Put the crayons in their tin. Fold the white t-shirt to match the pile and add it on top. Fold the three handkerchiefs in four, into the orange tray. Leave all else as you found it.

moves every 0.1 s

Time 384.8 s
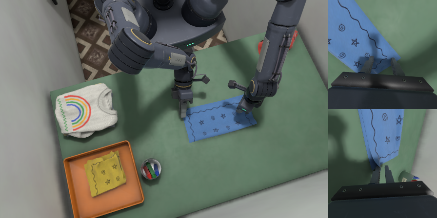C575 R518742307501573431519432429014e480637324 L581745318500600500551500586050e581624365

R481483503509505498500 L501480503500497500500
R486482503510508497500 L503477504500494500500
R495484502510510496500 L505479507500490500500
R502487500510512496500 L507482510500487500500
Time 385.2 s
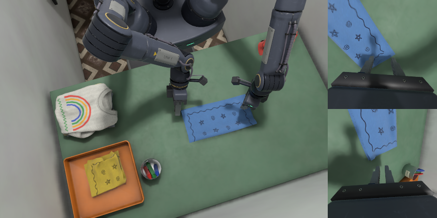C575 R513735308497582443506443418014e467628328 L583736321500600500541500591050e581619371

R506489499509513496500 L508484511500485500500
R508489499508513496500 L509484512500483500500
R508490500508513497500 L508485512500484500500
R508489499509514497500 L508485512500484500500
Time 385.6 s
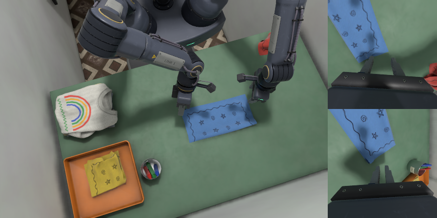C575 R517731307491589456485455412014e465626329 L587730326500600500517500599050e580614378

R507489499508514496500 L509486512501484500500
R508489499508513496500 L508486512501484500500
R508490500508513497500 L508485512500483500500
R508491500508513497500 L509485512500483499500
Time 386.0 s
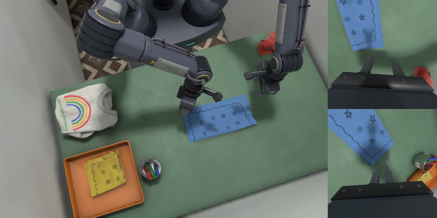C575 R520727307488594468467466412014e463626329 L590724330500600500494500600050e580610385

R509492499507513496500 L509487513500484499500
R510493499506512496500 L508489513500484500500
R510495500505512497500e502508494 L508490513500484500500
R511498500504511497500 L508491514500484500500
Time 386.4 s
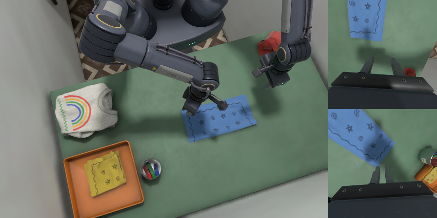C575 R525724306488597481447477418014e464628327 L595719336500600500467500594050e579607391

R512499499504511496500 L508491515500483500500
R513499500503510496500 L508492514500483500500
R512499500503510497500 L508492514500484500500e497495509
R512498499503511497500 L508492514501484500500
